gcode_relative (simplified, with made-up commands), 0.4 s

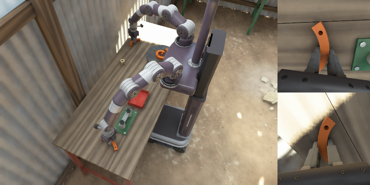R 528 -377 842, 0 0 -100, -89 46 0, 22. L 323 595 844, -1 0 -100, -30 -95 0, 22. Base. Camera -43 1045 2161, 20 -54 -81, -94 -34 -1

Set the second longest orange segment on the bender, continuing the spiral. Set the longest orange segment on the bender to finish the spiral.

T1 G91 G1 X0.1 Y0.8 Z10.4 A-0.1 B0.1 C0.0 S1.5
T2 G91 G1 X0.3 Y0.5 Z10.2 A-0.2 B-0.1 C0.0 S11.9
